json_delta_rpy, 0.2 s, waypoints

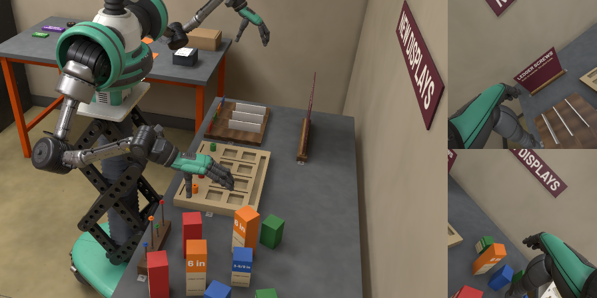R 438 -422 1055, 38 0 -93, 90 24 36, 96, tips 15 -12 123, 21 106 124, 4 106 125, -13 107 122, -28 104 102. L 401 425 1160, 0 0 -100, -100 0 0, 96, tips 15 12 123, 21 -106 124, 4 -106 125, -13 -107 122, -28 -104 102. Base. Camera 638 -1320 1804, -15 82 -56, 98 22 5

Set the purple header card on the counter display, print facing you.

{"right": {"position": {"x": -26.4, "y": -13.2, "z": -2.8}, "rotation": {"roll": 2.0, "pitch": 5.5, "yaw": -1.4}, "thumb": {"thumb_x": -0.1, "thumb_y": 0.1, "thumb_z": 0.0}, "index": {"index_x": 0.0, "index_y": -0.1, "index_z": 0.0}, "ring": {"ring_x": 0.0, "ring_y": -0.1, "ring_z": 0.0}, "little": {"little_x": 0.0, "little_y": -0.1, "little_z": 0.0}}, "left": {"position": {"x": 0.3, "y": 0.3, "z": 0.2}}, "base": {"forward": 0.1, "left": 0.1, "turn_left": 0.0}}
